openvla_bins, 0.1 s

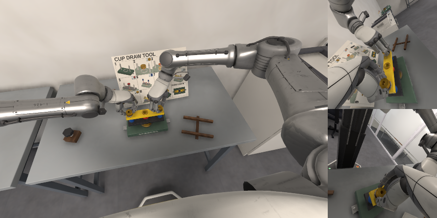R -21 -8 702, 1 60 80, -65 61 -45, 24, tips 15 30 134, 26 70 135, 6 70 136, -11 46 61. L -171 12 685, -2 59 80, -83 44 -35, 24, tips 15 -30 133, 25 -71 136, 7 -69 135, -11 -45 61. Base. Camera 1554, 0 -60 -80

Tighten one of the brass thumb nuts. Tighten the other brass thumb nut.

128 128 129 127 146 151 21 128 128 128 128 128 128 128 128 128 128 128 128 127 127 129 128 145 152 22 128 128 128 128 128 128 128 128 128 128 128 128 128 128 128
